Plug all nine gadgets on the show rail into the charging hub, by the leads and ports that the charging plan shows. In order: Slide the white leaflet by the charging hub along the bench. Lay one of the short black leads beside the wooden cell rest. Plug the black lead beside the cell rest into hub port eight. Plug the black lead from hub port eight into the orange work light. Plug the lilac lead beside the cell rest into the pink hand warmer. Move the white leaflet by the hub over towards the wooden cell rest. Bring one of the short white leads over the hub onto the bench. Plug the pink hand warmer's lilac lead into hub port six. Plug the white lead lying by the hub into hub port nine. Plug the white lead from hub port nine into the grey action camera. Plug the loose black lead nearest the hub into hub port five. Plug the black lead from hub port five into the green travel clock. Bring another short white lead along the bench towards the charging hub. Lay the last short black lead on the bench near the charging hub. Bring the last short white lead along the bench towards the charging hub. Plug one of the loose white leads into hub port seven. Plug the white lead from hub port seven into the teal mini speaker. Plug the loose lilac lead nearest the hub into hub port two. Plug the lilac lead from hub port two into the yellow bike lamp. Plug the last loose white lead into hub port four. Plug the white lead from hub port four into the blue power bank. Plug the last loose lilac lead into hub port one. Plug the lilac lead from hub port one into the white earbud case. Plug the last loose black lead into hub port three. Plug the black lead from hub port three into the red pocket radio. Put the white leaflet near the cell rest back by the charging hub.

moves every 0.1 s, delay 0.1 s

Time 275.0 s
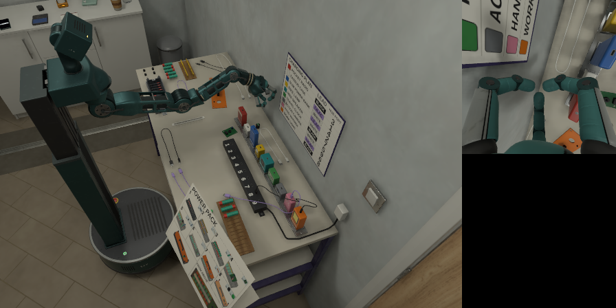C549 R545771568548588502412548497015t500484636i514508636m486508636e444749544

R500517500e501518500
R500519500e500520500
R500521500e500521500
R500521500e500521500
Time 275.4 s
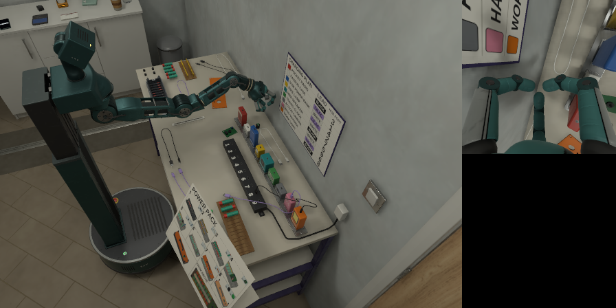C549 R545779568548588502412548497015t500484636i514508636m486508636e444757544

R500521500e500521500
R500521500e500521500
R500521500e500521500
R500520500e500521500
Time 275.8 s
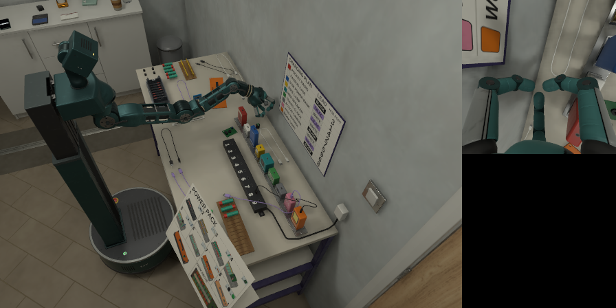C549 R545788568548588502412548497015t500484636i514508636m486508636e444766544

R500521500e500521500
R500521500e500521500
R500521500e500521500
R500521500e500521500
